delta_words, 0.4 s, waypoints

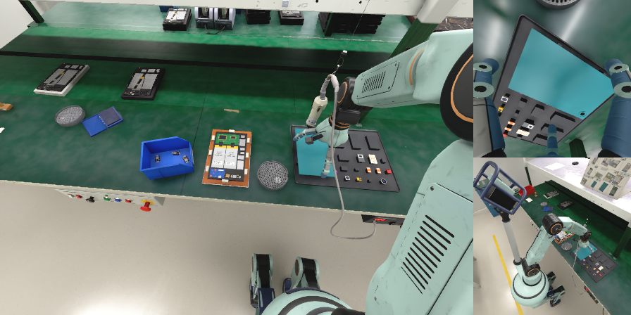R 292 569 381, 0 100 1, 8 -1 100, 142, tips 0 -93 140, 79 46 141, -80 46 141. Base. Head 5 58. Camera 636, 0 85 53, 100 0 0

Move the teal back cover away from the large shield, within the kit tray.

R left 1 down 41 tipaway 0t500504502i497499501m503498502 B500500500
